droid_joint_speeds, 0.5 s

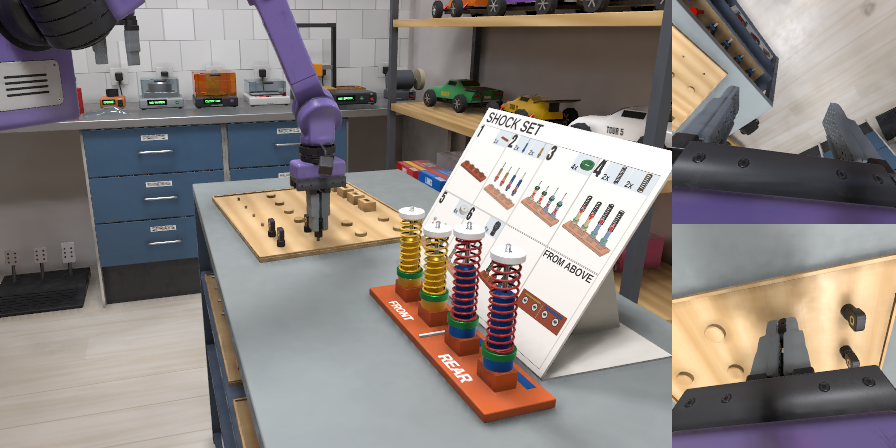R joints 120 8 -17 101 37 -26 -90, 451 -389 864, 0 0 -100, -79 61 0, 8. L joints 155 13 23 102 -4 -72 49, 490 165 1153, 0 0 -100, 0 100 0, 94. Torso joints 837. Base. Camera -474 -966 1220, 82 48 -31, 50 -86 0

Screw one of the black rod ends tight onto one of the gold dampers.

[0.44, 0.13, -0.30, 0.24, -0.11, -0.21, -0.31, 1.00, 0.00, -0.01, 0.00, -0.01, 0.00, 0.00, 0.01, 0.00, -0.001, 0.000, 0.000, 0.000]
